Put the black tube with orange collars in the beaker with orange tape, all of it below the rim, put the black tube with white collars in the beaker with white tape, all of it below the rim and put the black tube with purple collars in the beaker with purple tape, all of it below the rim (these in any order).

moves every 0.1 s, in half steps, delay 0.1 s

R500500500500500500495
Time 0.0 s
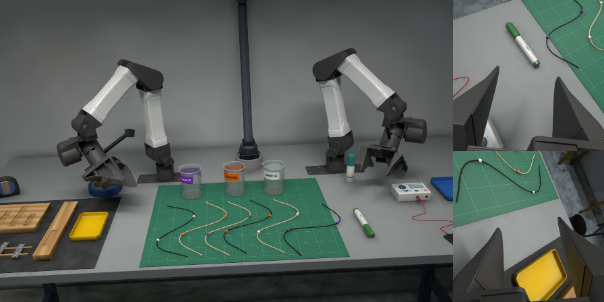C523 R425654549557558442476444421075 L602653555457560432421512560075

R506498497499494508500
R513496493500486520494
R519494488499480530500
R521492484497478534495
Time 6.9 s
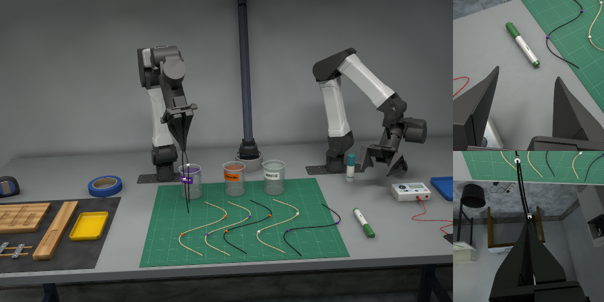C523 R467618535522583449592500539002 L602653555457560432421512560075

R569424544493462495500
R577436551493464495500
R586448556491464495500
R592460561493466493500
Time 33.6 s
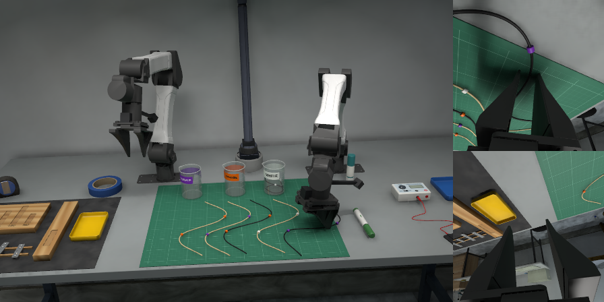C523 R426639564492593465598500478045 L561680526483598493525497403022

hold
hold
L504516496498500500497
hold
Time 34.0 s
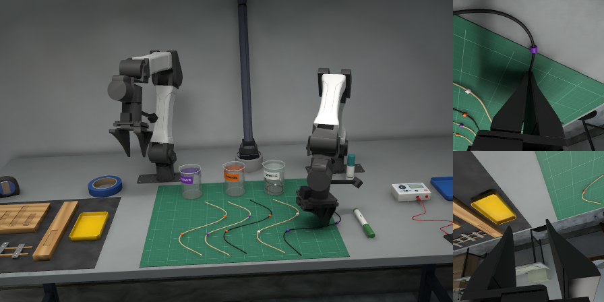C523 R426639564492593465598500478045 L561680527483598494526498403001

L499516494498502498505
hold
L504516498502500498497
hold
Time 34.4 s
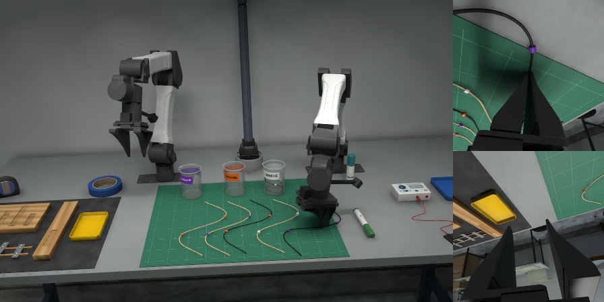C523 R426639564492593465598500478045 L561680527484598493526497403003

hold
R500500500500500500500 L500500500500500500506
hold
hold
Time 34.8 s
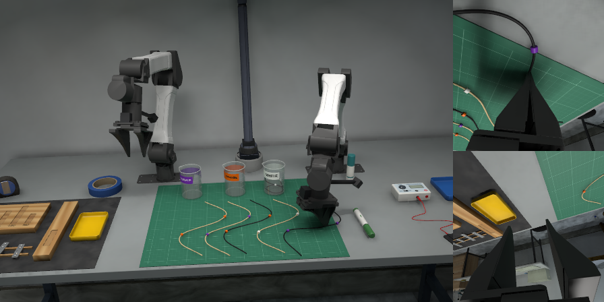C523 R426639564492593465598500478045 L561680527483598493526498404003

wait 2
L498492502500500502500
L496480504498500504500
L491462507497500508500
L487444507495500513500
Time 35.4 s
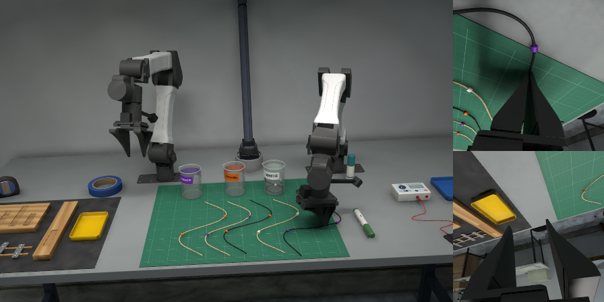C523 R426639564492593465598500478045 L561679528482598493526498403003

L483424512494500519500
L479410514494500523500
L475394516492498525500
L474382519493498527500
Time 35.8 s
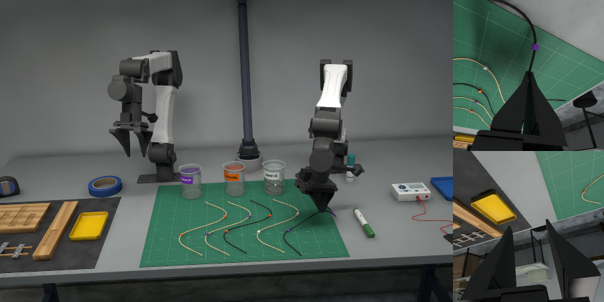C523 R426639564492593465598500478045 L558665530471595491526498403003

L474378519493498529500
L472374519493500531500
L470374521493500531500
L468374523491498531500
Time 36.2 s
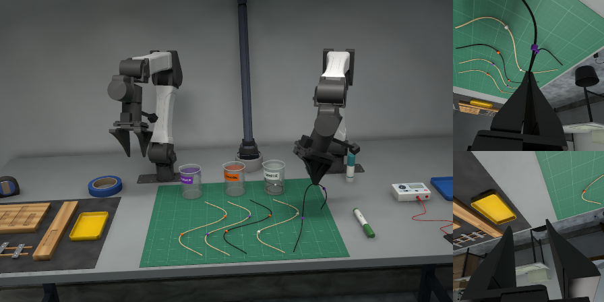C523 R426639564492593465598500478045 L552643533454588486527499404003

L466376527493498531500
L463378532493498531500
L457384536493500529500
L452392541492498525500
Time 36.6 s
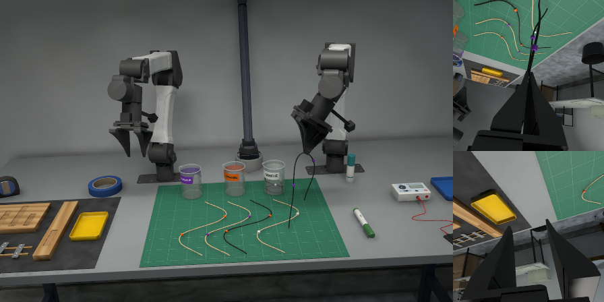C523 R426639564492593465598500478045 L546622538438577482528500404003

L436404546494500523500
L426418549494500521500
L419434554496500517500
L411448559495500515500
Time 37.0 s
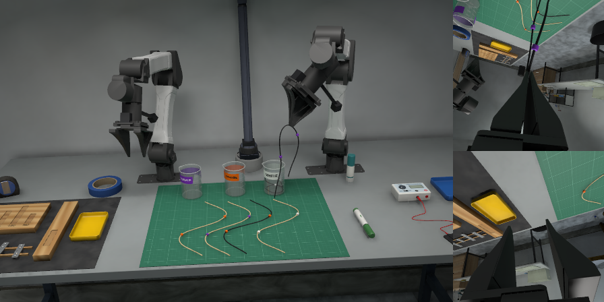C523 R426639564492593465598500478045 L534606546429567479528500404003

L405460561
L404468564497500506500
L400476566
L398478568496498504500
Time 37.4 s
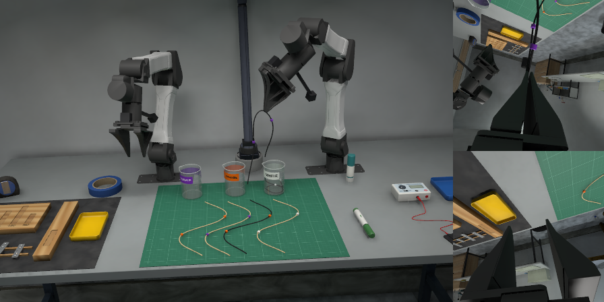C523 R426639564492593465598500478045 L516600557426563479528501404003

L396484566
L396490566498500504500
L394492567498500504500
L396492566
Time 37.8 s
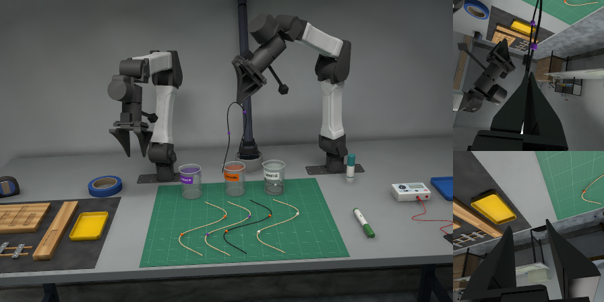C523 R426639564492593465598500478045 L497597569425561477529500404003

L405492561498500504500
L417492552
L430492545500500504500
L441494538
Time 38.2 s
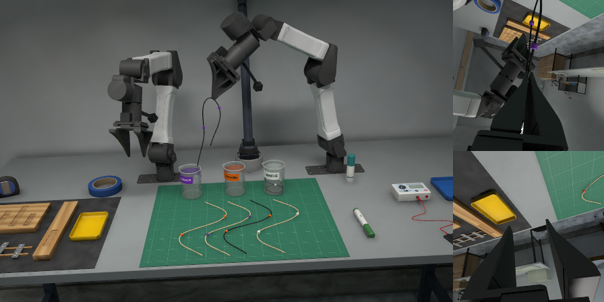C523 R426639564492593465598500478045 L481596580423560477529500404003

L455498531
L468502521
L481502512
hold
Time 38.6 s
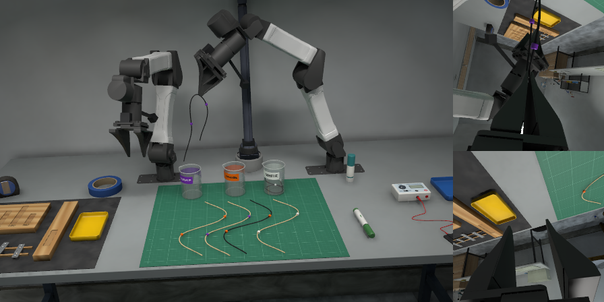C523 R426639564492593465598500478045 L473595585423559477529500404003

L496502502
hold
hold
hold
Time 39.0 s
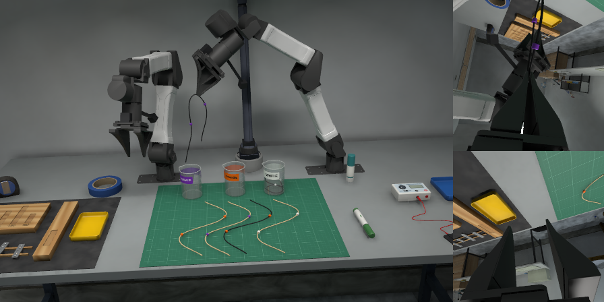C523 R426639564492593465598500478045 L472595585423559477529500404003

hold
hold
hold
hold
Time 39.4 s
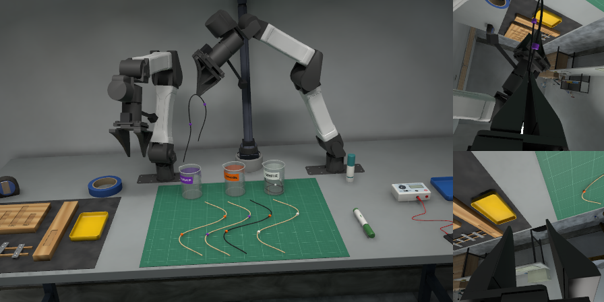C523 R426639564492593465598500478045 L473595585423559477529500404003

hold
hold
hold
hold
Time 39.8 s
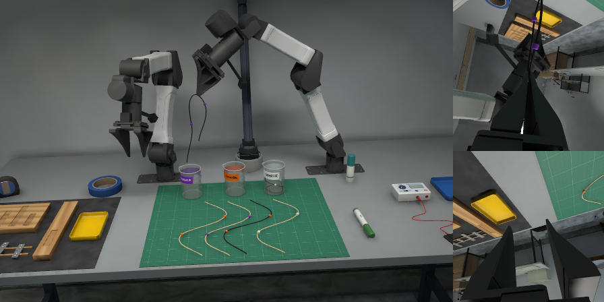C523 R426639564492593465598500478045 L473595585423559477529500404003

hold
hold
hold
hold
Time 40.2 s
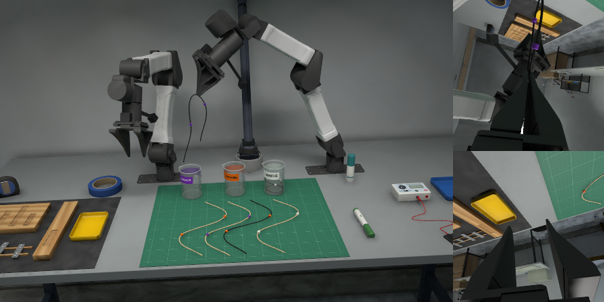C523 R426639564492593465598500478045 L473595585423559477529500404003

hold
hold
hold
hold
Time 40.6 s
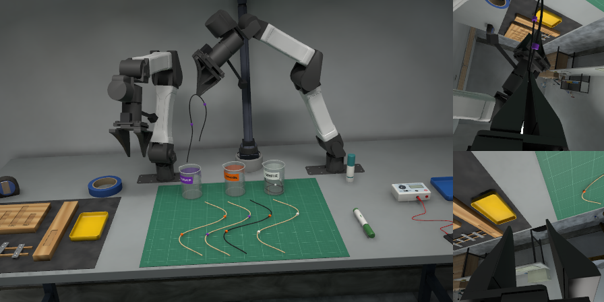C523 R426639564492593465598500478045 L473595585423559477529500404003

hold
hold
hold
hold
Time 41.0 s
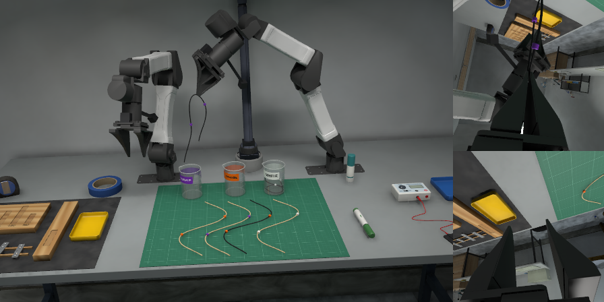C523 R426639564492593465598500478045 L473595585423559477529500404003

hold
hold
hold
hold
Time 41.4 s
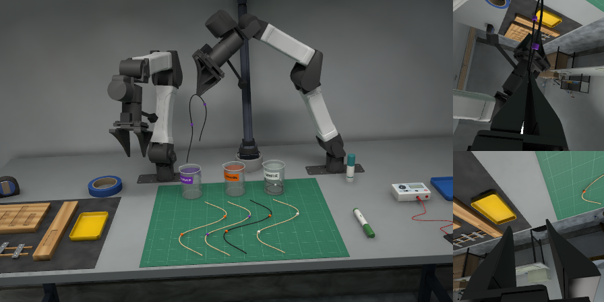C523 R426639564492593465598500478045 L473595585423559477529500404003

hold
hold
hold
hold
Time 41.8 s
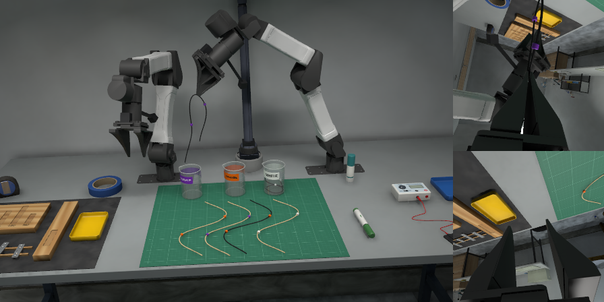C523 R426639564492593465598500478045 L472595585423559477529500404003

hold
hold
hold
hold
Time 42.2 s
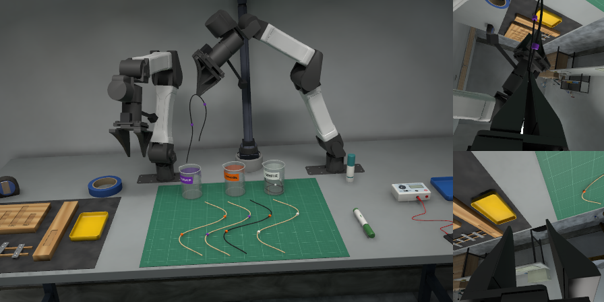C523 R426639564492593465598500478045 L472595585423559477529500404003

hold
hold
hold
hold
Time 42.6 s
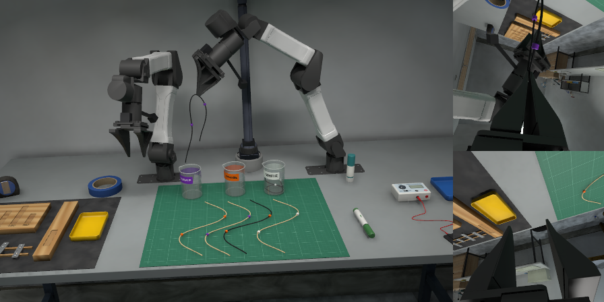C523 R426639564492593465598500478045 L472595585423559477529500404003

hold
hold
hold
hold
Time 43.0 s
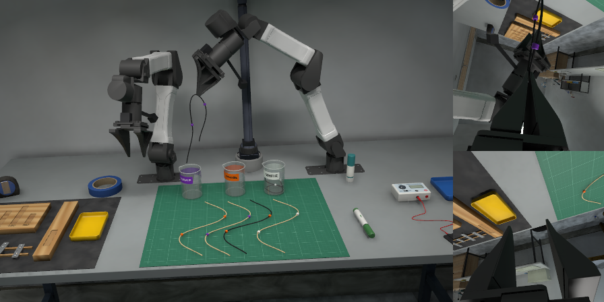C523 R426639564492593465598500478045 L472595585423559477529500404003

hold
hold
hold
hold
L500510504500498496500
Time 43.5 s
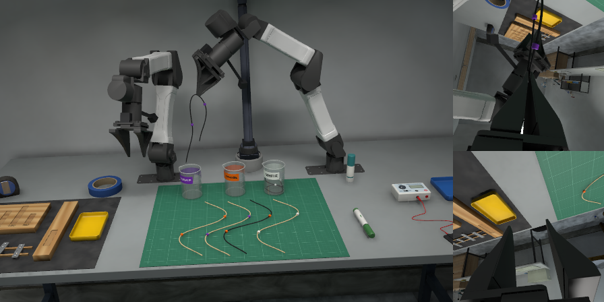C523 R426639564492593465598500478045 L472595585423559477529500404003

L505518508501498492500
L507530509503500488500
L509536507505500485500
L504544504506500483500
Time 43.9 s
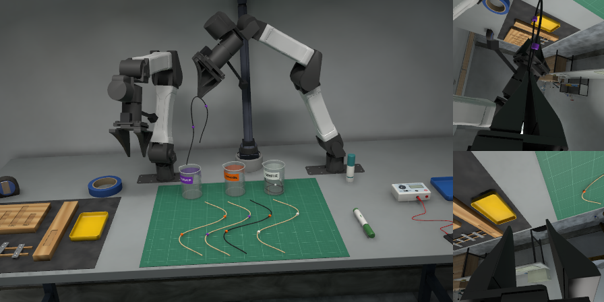C523 R426639564492593465598500478045 L474599586426564478529500404003

L498548500506500483500
L488548499505500485500
L479542494
L476534484
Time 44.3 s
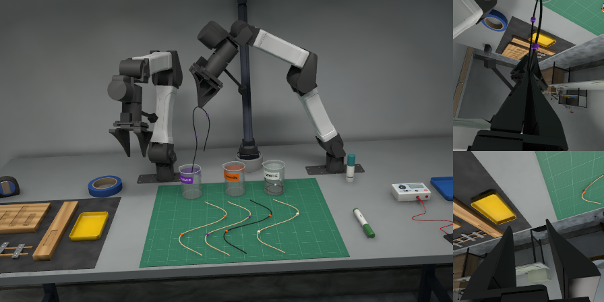C523 R426639564492593465598500478045 L472607586432570479529500404003

L472532485
L472532481
L472534481
L470536481
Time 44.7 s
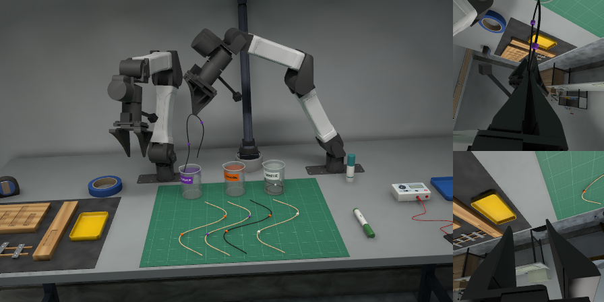C523 R426639564492593465598500478045 L467612583432570479529500404003

L468536483
L473540487
L477540490501500494500
L485546493503500490500
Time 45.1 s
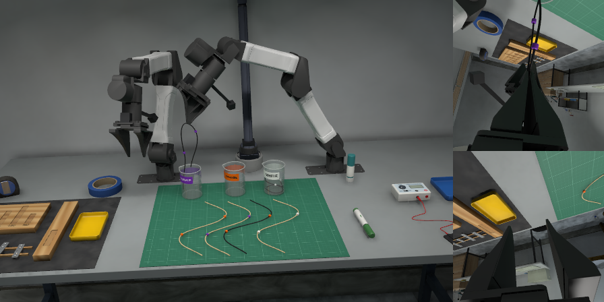C523 R426639564492593465598500478045 L463618581433571479530500404003

L494548497504500483500
L510548503506502479500
L521544506508500477500
L530544515508500475500
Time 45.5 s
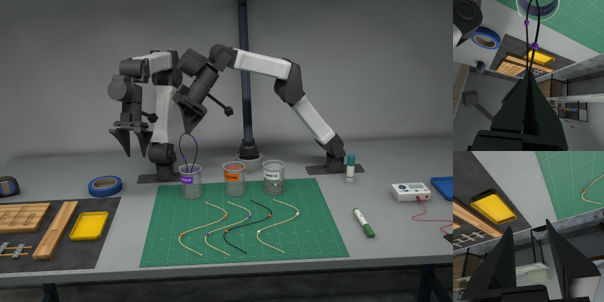C523 R426639564492593465598500478045 L463627582442579482529500404003

L529542511508500477500
L521546510506500481500
L511550505505500485500
L500556502505500485500
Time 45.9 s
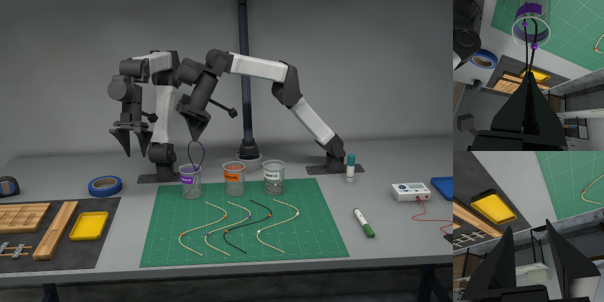C523 R426639564492593465598500478045 L467634583452586485529500404003

L492550499
L481544490
L473538489498500502500
L477528490
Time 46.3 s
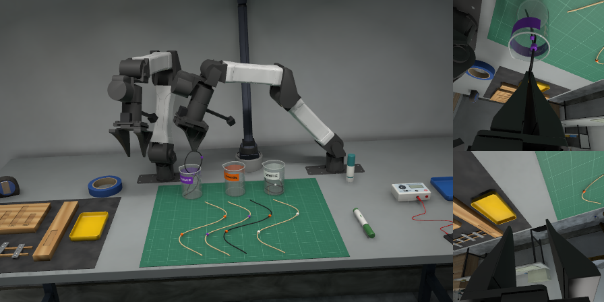C523 R426639564492593465598500478045 L465642582454588486529500404003

hold
hold
L498506498500500500500
hold
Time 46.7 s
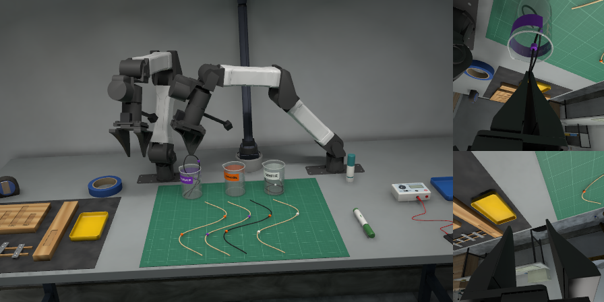C523 R426639564492593465598500478045 L463643581453587486529500404003

hold
hold
L488514497500488500500
L474522497500476500500
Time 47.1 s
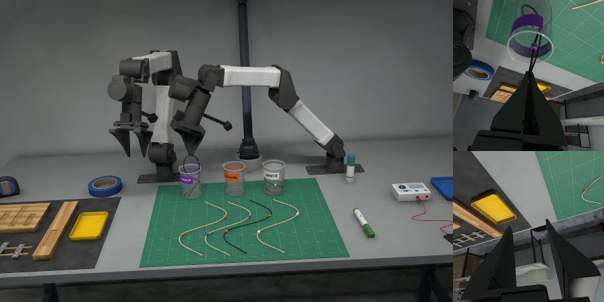C523 R426639564492593465598500478045 L463644582454587485531500405003

L465530493500466500500
L468534497500464500500
L484540500502464498500
L498544498502466496500
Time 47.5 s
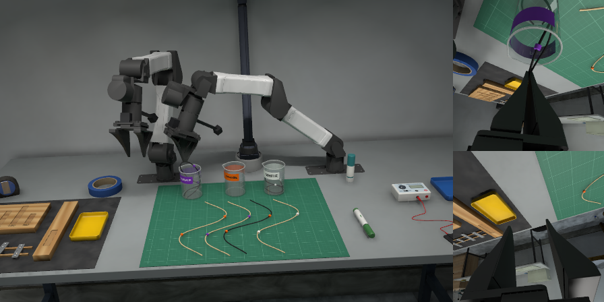C523 R426639564492593465598500478045 L458650580458587475552500414003

L506546495502470498500
L509550493500476498500
L512544495500484498500
L508534497500490500500
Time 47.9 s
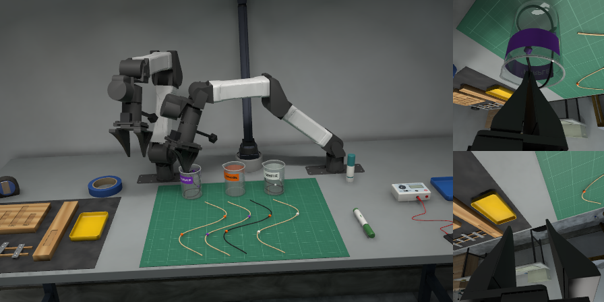C523 R426639564492593465598500478045 L459660579465589470565500424003

L502528500500494502500
L500524500
L498514500
hold
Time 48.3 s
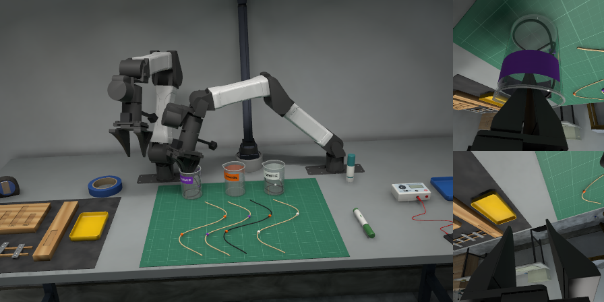C523 R426639564492593465598500478045 L459665580465589470566500425003

hold
hold
L500500502500500500500
hold
hold
hold
L500500502500500500500
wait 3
L500500500500500500507
hold
L498500504
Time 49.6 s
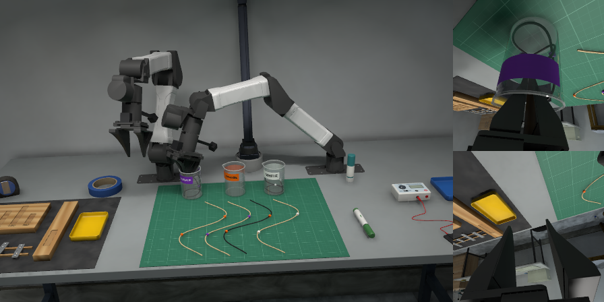C523 R426639564492593465598500478045 L459666579466589470566500425009

hold
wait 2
L506480501498498502509
L513458505498498502514
L519428506
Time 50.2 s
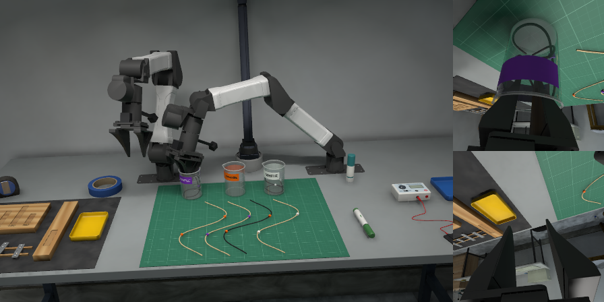C523 R426639564492593465598500478045 L460663580465589469567500426023

L519410510498500500506
L528402503
L543412490500504502500
L563458470502506498500
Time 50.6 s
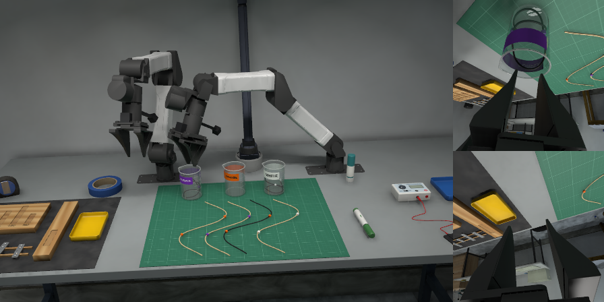C523 R426639564492593465598500478045 L466648580465588469566500425029

L581498448504510496500
L596526432505510493500
L597532426505510493500
L595532426503510494500
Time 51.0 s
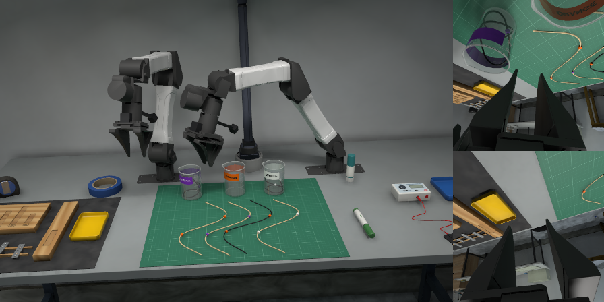C523 R426639564492593465598500478045 L481650569467591474562500421029

L596532428504510496500
L588532433504510496500
L582534438504508498500
L573534445502506498500
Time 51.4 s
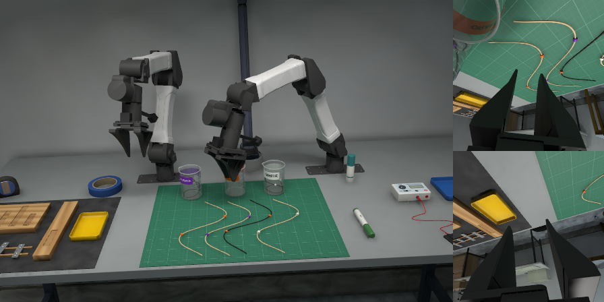C523 R426639564492593465598500478045 L498657555468592478557500418029

L569534449502506498500
L565534449502506498500
L563536450502504498500
L565538449502504498500
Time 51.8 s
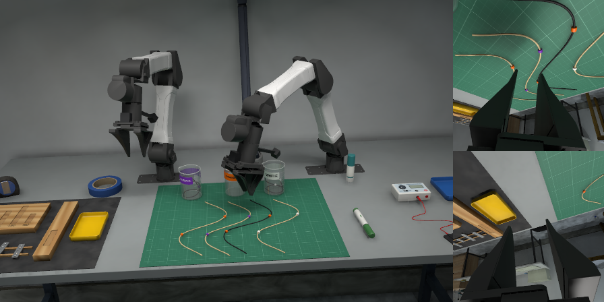C523 R426639564492593465598500478045 L510664546470593480554500416029

L562536456502504500500
L543524470
L521512488500502500500
hold
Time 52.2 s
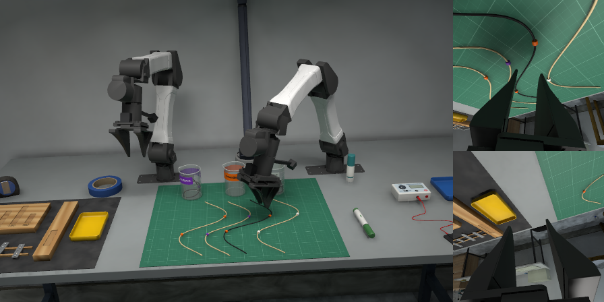C523 R426639564492593465598500478045 L518669540470593481553500415029

hold
L495518494502500500497
L485534491500500500493
L483548486
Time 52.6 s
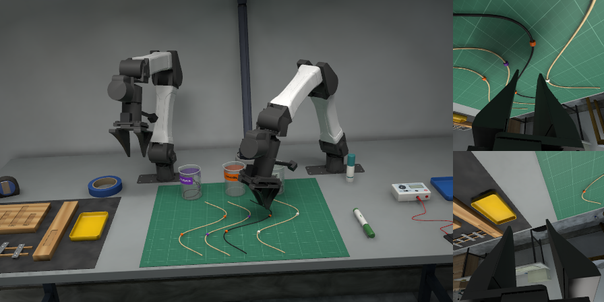C523 R426639564492593465598500478045 L517671539470593481553500415022

L481548488500500500500
L485540493
L492532497
L496524498
